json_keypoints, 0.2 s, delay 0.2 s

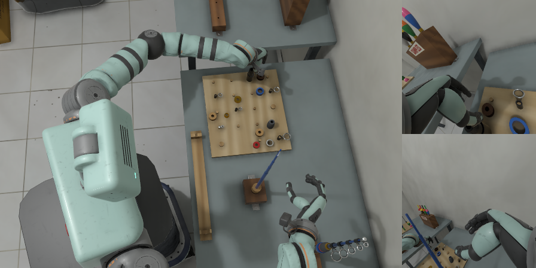R 517 -174 410, 4 87 -50, 100 -5 -1, 38, tips 13 14 104, 18 65 105, 3 65 106. L 686 306 85, 10 -16 -98, -82 -57 1, 24, tips 12 -14 104, 13 -64 105, 5 -36 62. Base. Camera 225 -274 1305, 12 32 -94, 93 -37 0
{"right": {"points": [511.5, -277.4, 470.1, 488.0, -171.9, 410.5, 545.6, -175.1, 410.1], "thumb": [12.8, 14.2, 104.3], "index": [18.1, 64.5, 105.0], "middle": [3.1, 64.6, 105.5]}, "left": {"points": [674.5, 325.3, 202.5, 668.3, 293.9, 84.8, 704.1, 318.6, 84.3], "thumb": [12.5, -14.2, 104.1], "index": [12.6, -64.4, 104.9], "middle": [5.2, -36.3, 62.4]}, "base": [0.0, 0.0, 0.000]}

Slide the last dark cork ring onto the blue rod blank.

{"right": {"points": [511.2, -277.6, 470.3, 487.6, -172.1, 410.7, 545.2, -175.2, 410.3], "thumb": [12.9, 14.0, 104.3], "index": [18.1, 64.6, 105.0]}, "left": {"points": [676.7, 324.1, 186.8, 670.9, 294.2, 68.7, 706.8, 319.3, 68.7], "thumb": [12.6, -14.8, 104.1], "index": [12.6, -64.1, 104.9], "middle": [5.2, -36.3, 62.6]}}
